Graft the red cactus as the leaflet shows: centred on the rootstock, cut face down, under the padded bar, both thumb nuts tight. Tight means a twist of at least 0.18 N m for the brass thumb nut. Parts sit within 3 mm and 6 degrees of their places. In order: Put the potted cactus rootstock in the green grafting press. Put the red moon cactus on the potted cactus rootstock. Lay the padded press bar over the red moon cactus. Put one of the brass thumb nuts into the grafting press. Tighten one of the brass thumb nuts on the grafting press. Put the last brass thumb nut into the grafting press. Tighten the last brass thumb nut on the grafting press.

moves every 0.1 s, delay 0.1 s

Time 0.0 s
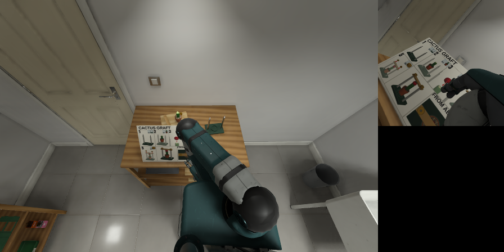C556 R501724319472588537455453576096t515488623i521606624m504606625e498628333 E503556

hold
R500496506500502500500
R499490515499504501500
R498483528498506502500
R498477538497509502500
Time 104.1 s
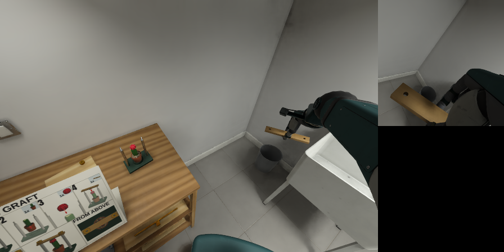C543 R593601351493600505554500584013t515528624i515566625m506545562e545533246 E514543

B527502582
B526502578
B525502576
B524502573
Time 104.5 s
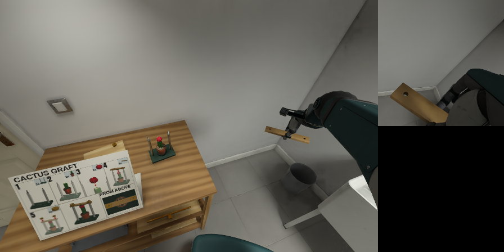C543 R593601351493600505554500584013t515528624i515566625m506545562e545533244 E514543

B522502568
B520502562
B518502557
B516502550
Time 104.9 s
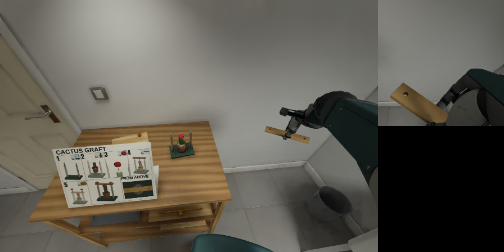C543 R593601351493600505554500584013t515528624i515566625m506545562e545533244 E514543

R500500500 B514502544
B512501536
B510501530
B507501522
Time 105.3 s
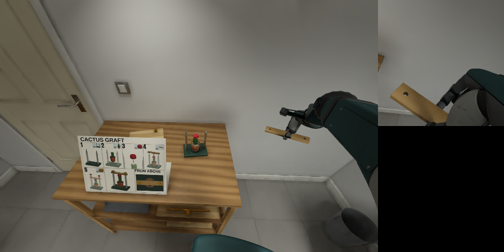C543 R593601351493600505554500584013t515528624i515566625m506545562e545533245 E514543

R501499499 B504501516
hold
hold
R500500500
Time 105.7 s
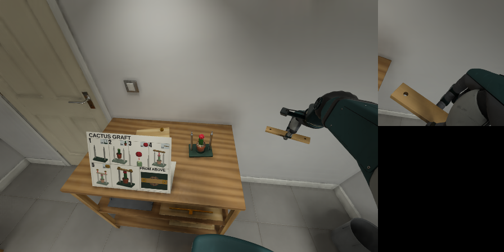C543 R593601350493600505554500584013t515528624i515566625m506545562e545533244 E514543

hold
hold
hold
B500500500
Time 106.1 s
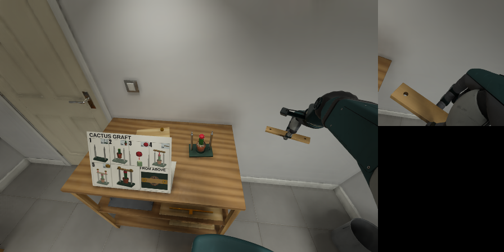C543 R593601351493600505554500584013t515528624i515566625m506545562e545533244 E514543

R500503500e500503500
R500510500e500510500
R500518500e500518500
R500524500e500522500
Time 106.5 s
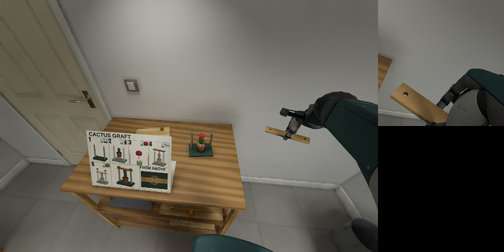C543 R593602351493600505554500584013t515528624i515566625m506545562e545532244 E514543

R500527500e500523501
R500526500e500522501
R500522500e500522500
R500520500e500522500
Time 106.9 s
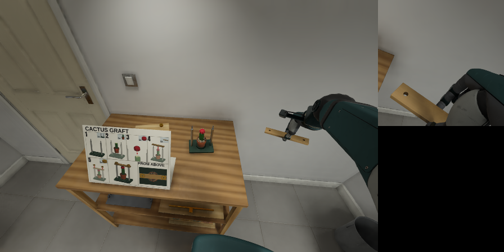C543 R593603351493600505554500584013t515528624i515566625m506545562e545532244 E514543

R500521500e500522500
R501522500e500522500
R501520500e500522500
R500514500e499521499
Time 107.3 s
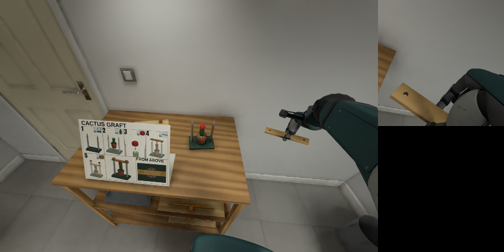C543 R594603351493600505554500584013t515528624i515566625m506545562e545532244 E514543

hold
hold
hold
hold
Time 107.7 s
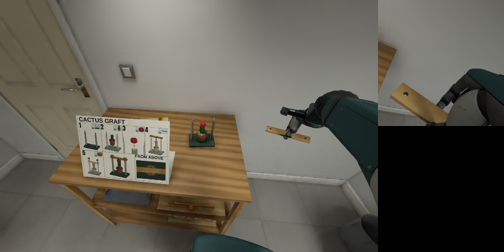C543 R593601351493600505554500584013t515528624i515566625m506545562e545533244 E514543

hold
R492501506498497501500
R483501514495494502500
R471501524493491503500
R462500530492489504500
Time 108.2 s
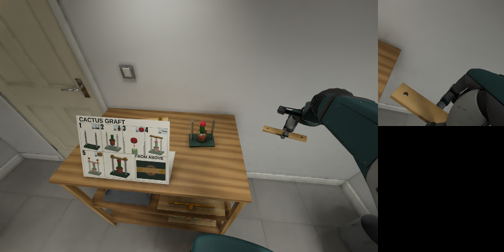C543 R590601353492600501551503586013t515528624i515566625m506545562e547533247 E514543

R455500533492487503500
R451499534494487502500
R450499533496487502500
R449499532498488501500
